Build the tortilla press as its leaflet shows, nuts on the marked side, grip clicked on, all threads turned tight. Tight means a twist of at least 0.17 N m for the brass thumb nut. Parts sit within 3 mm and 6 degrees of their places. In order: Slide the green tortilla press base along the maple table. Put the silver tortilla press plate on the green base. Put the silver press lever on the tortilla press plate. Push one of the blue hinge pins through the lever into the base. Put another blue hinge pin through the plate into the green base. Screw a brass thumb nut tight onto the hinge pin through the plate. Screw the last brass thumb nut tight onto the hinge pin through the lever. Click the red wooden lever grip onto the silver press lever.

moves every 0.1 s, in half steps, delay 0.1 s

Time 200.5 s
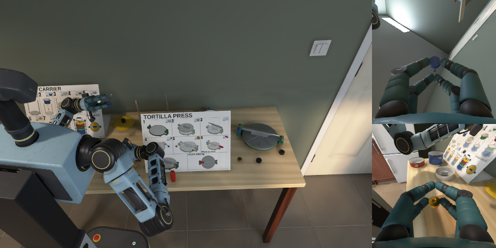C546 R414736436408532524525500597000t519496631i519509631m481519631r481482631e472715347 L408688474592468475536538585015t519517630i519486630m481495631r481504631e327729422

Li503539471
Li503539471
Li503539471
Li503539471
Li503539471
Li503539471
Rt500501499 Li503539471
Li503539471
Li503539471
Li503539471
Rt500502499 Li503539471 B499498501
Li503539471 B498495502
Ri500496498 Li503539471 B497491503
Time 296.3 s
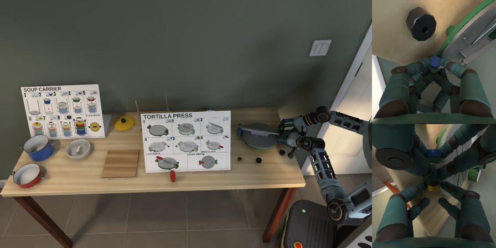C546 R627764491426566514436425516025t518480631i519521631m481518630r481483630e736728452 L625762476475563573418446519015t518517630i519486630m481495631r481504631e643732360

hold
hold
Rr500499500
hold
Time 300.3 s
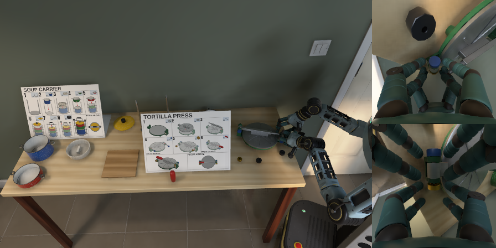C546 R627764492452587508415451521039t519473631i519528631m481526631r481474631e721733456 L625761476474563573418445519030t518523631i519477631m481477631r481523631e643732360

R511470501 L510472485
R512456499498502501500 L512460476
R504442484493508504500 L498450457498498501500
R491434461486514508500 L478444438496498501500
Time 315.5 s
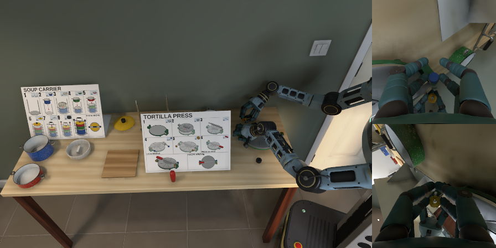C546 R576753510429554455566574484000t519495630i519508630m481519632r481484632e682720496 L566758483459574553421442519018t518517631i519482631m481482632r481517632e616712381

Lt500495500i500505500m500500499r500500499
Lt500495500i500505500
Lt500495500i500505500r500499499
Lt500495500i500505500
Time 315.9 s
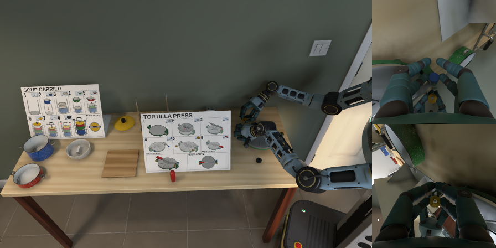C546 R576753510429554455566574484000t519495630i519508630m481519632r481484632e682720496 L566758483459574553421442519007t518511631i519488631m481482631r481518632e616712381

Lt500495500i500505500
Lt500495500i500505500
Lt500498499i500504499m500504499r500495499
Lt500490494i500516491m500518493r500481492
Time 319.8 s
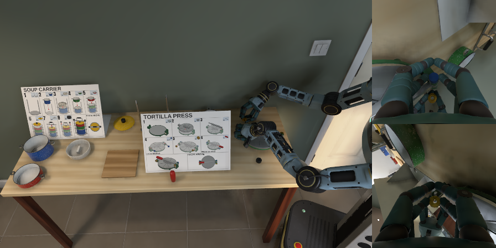C546 R576753510429554455566574484000t519495630i519508630m481519632r481484632e682720496 L566758483459574553421442519000t518506630i519493630m481483631r481517631e616712382

R481520497501494502500
R478522496
R480520495500496500500
R486514494
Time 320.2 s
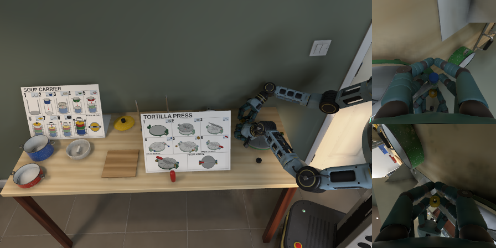C546 R573756510429553453565574486000t519495630i519508630m481519632r481484632e678718496 L566758483459574553421442519000t518506630i519493630m481483631r481517631e616712382

R492508494
hold
R499500496
hold
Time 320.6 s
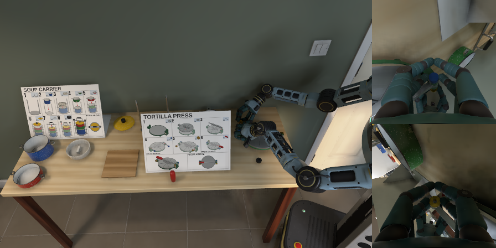C546 R571758509430553452566574486000t519495630i519508630m481519632r481484632e675715496 L566758483459574553421442519000t518506630i519493630m481483631r481517631e616712382

R501498496
hold
R503496495
R503496495
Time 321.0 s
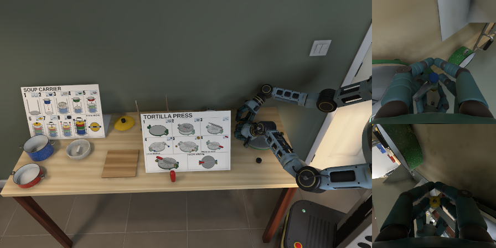C546 R571758509430553452566574486000t519495630i519508630m481519632r481484632e675715496 L566758483459574553421442519000t518506630i519493630m481483631r481517631e616712382

R503498495
hold
R501500496
R501498496
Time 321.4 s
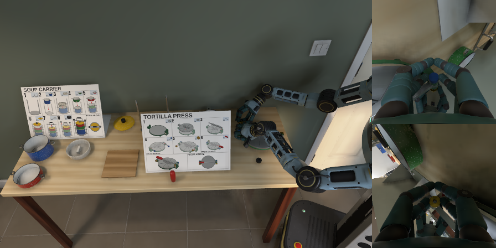C546 R571758508430553452566574486000t519495630i519508630m481519632r481484632e675716496 L566758483459574553421442519000t518506630i519493630m481483631r481517631e616712382

hold
R500496494
Ri500496499
R499498490
R501498489
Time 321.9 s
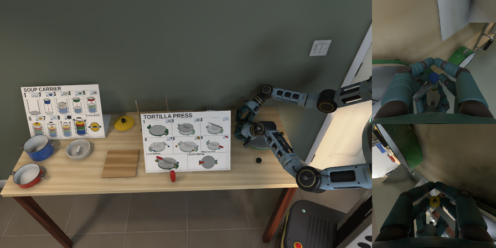C546 R571758508430553452566574486000t519495630i519508630m481519632r481484632e675716496 L566758483459574553421442519000t518506630i519493630m481483631r481517631e616712382

R501498487
hold
hold
hold
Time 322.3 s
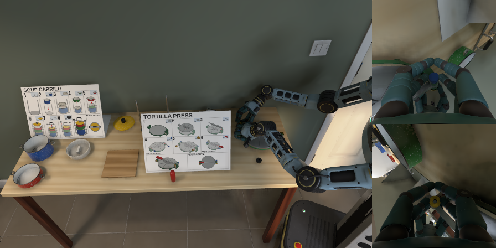C546 R571758506430553452566574486000t519495630i519508631m481519632r481484632e675716495 L566758483459574553421442519000t518506630i519493630m481483631r481517631e616712382

hold
hold
R501498496
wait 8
Rt500499500i500500499m500494498r500505498
Rt500490501i500507500m500498499r500499499
Rt500484500i500514500m500502499r500495499
Rt500485501i500514501m500503500r500494500
Rt500490500m500503500r500495500
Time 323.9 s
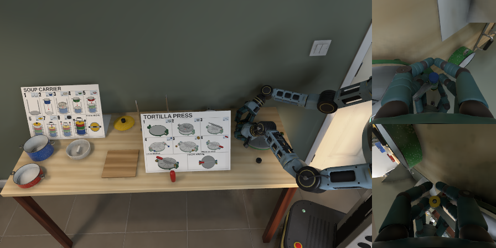C546 R571758506430553452566574486010t519487631i519513630m481520631r481482631e675716495 L566758483459574553421442519000t518506630i519493630m481483631r481517631e616712381

Rt500496500i500504500m500502500r500497500
Rt500499500m500501500r500499500
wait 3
R503496497502500501500
R503496497504502501500
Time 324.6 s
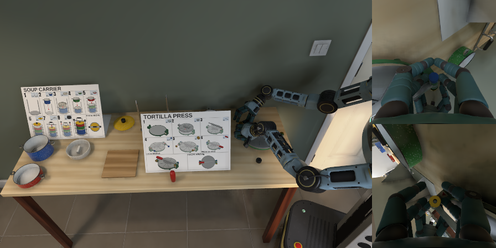C546 R571758506430553452566574486028t519478631i519522631m481522631r481478631e675716495 L566758483459574553421442519000t518506630i519493630m481483631r481517631e616712382

R503496497508506498500
R505496496510512497500
R508494498513514496500
R512490497514516498500
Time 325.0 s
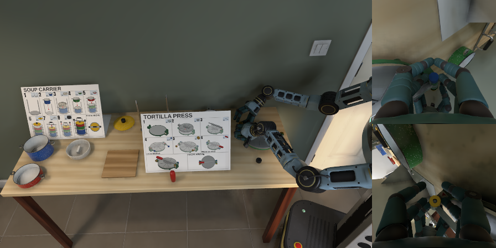C546 R571758506429556457566574487028t519478631i519522631m481522631r481478631e677718494 L566758483459574553421442519000t518506630i519493630m481483631r481517631e616712382

R518482497512514499500
R526476497510512499500
R532468497511506501500
R537464498515496502500
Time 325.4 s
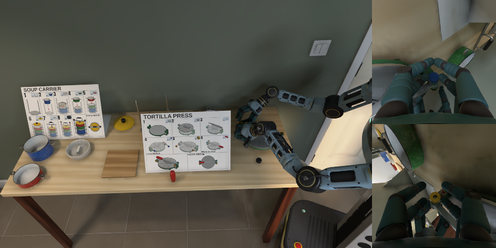C546 R574756506427559467566574487028t519478631i519522631m481522631r481478631e683722492 L566758483459574553421442519000t518506630i519493630m481483631r481517631e616712382

R532464497529484506500
R524466497544472510500
R513470496563458516500
R505472495578448518500
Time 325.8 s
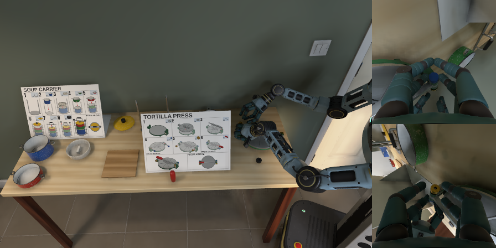C546 R578750506427562471563577505028t519478631i519522631m481522631r481478631e689725493 L566758483459574553421442519000t518506630i519493630m481483631r481517631e616712382

R500476494586440517500
R498478494592438516500e506478542
R498482494592434516500
R498484492591432514500
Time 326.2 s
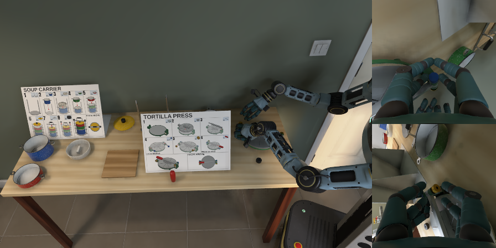C546 R578747506429567478546568558028t519478631i519522631m481522631r481478631e691723498 L566758483459574553421442519000t518506630i519493630m481483631r481517631e616712382

R498488494590430510500
R498492492590430508500
R496496495588430504500
R498500494588428502500
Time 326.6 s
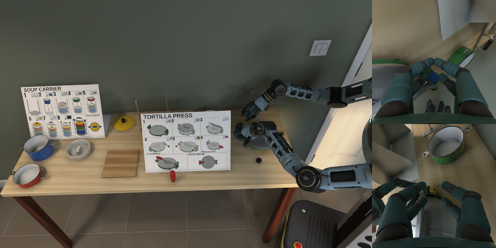C546 R578746506432572487513530594028t519478631i519522631m481522631r481478631e691719505 L566758483459574553421442519000t518506630i519493630m481483631r481517631e616712382

R496502495587426500500
R498506494585426499500
R498510494584424495500
R498512494583424493500
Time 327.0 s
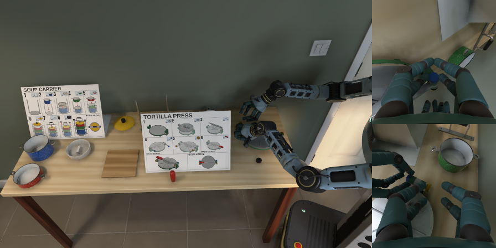C546 R577746505435576495474484595028t519478631i519522631m481522631r481478631e689714509 L566758483459574553421442519000t518506630i519493630m481483631r481517631e616712382

R497516497582422489500
R496518495582422487500
R496518495577426486500e475468515
R499518496569432487500
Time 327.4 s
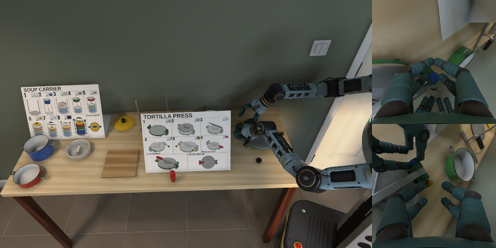C546 R576749505439579504438450560028t519478631i519522631m481522631r481478631e686710512 L566758483459574553421442519000t518506630i519493630m481483631r481517631e616712382

R499514498553446489500
R501510498537462492500
R501504496521478494500
R501502498512488497500
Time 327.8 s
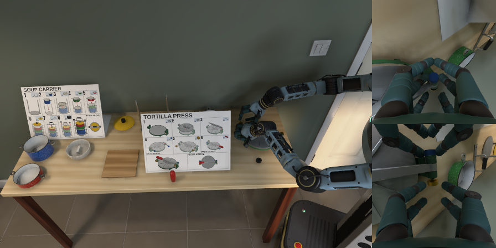C546 R576752505442581510423441524028t519478631i519522631m481522631r481478631e684706514 L566758483459574553421442519000t518506630i519493630m481483631r481517631e616712382

R501500498
hold
hold
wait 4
R508510498t500503500i500498500m500497500r500502500
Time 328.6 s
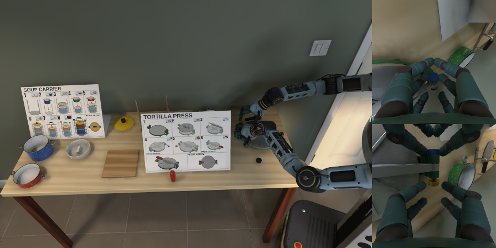C546 R576752505442581511421441519028t519478631i519522631m481522631r481478631e683706514 L566758483459574553421442519000t518506630i519493630m481483631r481517631e616712382

R512520497500502500500t500503499i500496499m500495499r500505499
R504526499t500510497i500486496m500485495r500515495
R492526500t500504499i500496499m500494498r500505499
R482526501t500507498i500490497m500489496r500510497
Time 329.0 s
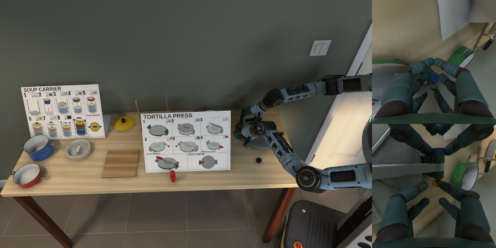C546 R577755505442581511422441520017t519484630i519517630m481515629r481485629e684706514 L566758483459574553421442519000t518506630i519493630m481483631r481517631e616712382

R476530503t500496502i500502502m500506503r500494503
R471520506m500506502
R469506509i500500502r500493502 Lr500494498
R483480505m500504501
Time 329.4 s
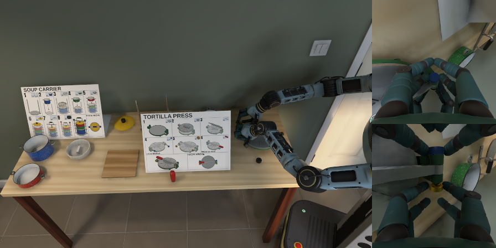C546 R573758506442581511422441520023t519482631i519522631m481516630r481484631e681707512 L566758483459574553421442519000t518506630i519493630m481483631r481517631e616712382

R499466498i500498500
R511462495
R517464493t500504498
R529484492t500506498
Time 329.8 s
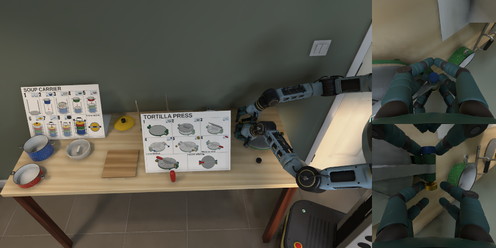C546 R572754506442581511421441520027t519476632i519519631m481518631r481481631e680706512 L566758483459574553421442519000t518506630i519493630m481483631r481517631e616712382

R537506490t500508498
R527522492t500507498
R507528496t500501500
R488528501
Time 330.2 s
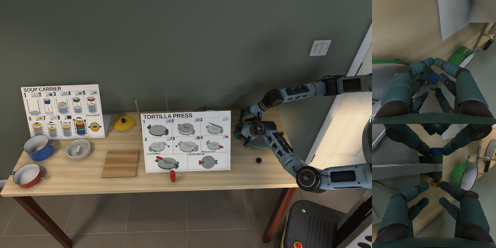C546 R576755505442581511422441520020t519484630i519519632m481518631r481481631e683707514 L566758483459574553421442519000t518506630i519493630m481483631r481517631e616712382

R478528502t500498501
R473516506i500496499
R471498508i500494498
R483478505t500499500i500493498
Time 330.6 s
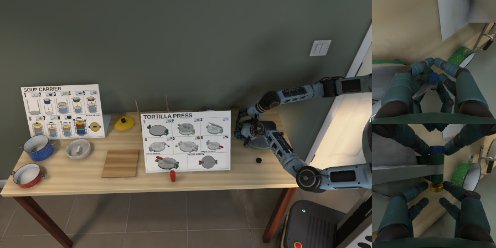C546 R573758506442581511422441520023t519482631i519522632m481518631r481481631e681707511 L566758483459574553421442519000t518506630i519493630m481483631r481517631e616712382

R499466498i500497499
R511462495i500500501
R517464493t500504499e509488516
R526484490t500506498i500501500
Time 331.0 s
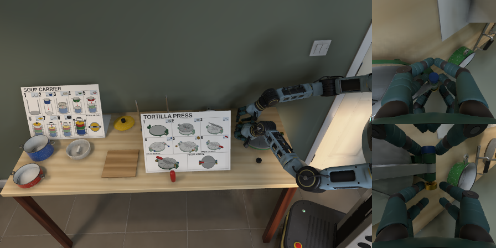C546 R572754506442581511421441520026t519476632i519518631m481518631r481481631e680706512 L566758483459574553421442519000t518506630i519493630m481482631r481517631e616712382

R537506490t500508498
R527524492
R508528498t500501500
R487528499t500499501
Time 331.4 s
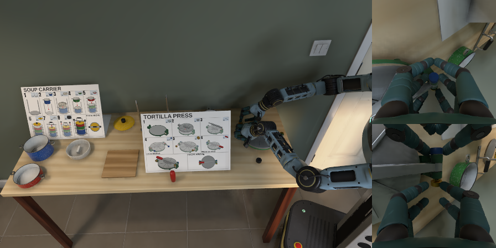C546 R576755505442581511422441520019t519484630i519519631m481518631r481481631e683706514 L566758483459574553421442519000t518506630i519493630m481482631r481517631e616712382

R478528502t500498501
R471516506i500496500
R471498508i500494500
R485478504i500493499
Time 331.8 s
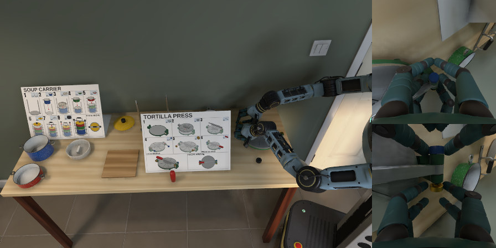C546 R573758506442581511422441520024t519482631i519522631m481518631r481481631e681707512 L566758483459574553421442519000t518506630i519493630m481483631r481517631e616712382

R499466498i500497500
R509462495i500499500
R514464492i500501500
R526484490t500506498
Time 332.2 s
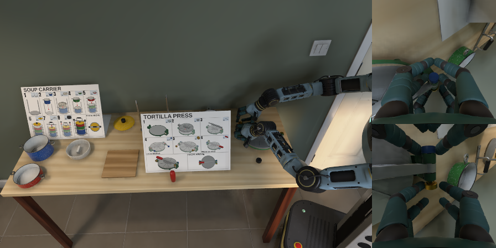C546 R572754506442581511421441520025t519476632i519517631m481518631r481481631e680706512 L566758483459574553421442519000t518506630i519493630m481483631r481517631e616712382

R537506490t500508498
R527522492t500507498
R507528496t500501500
R488528501t500499500
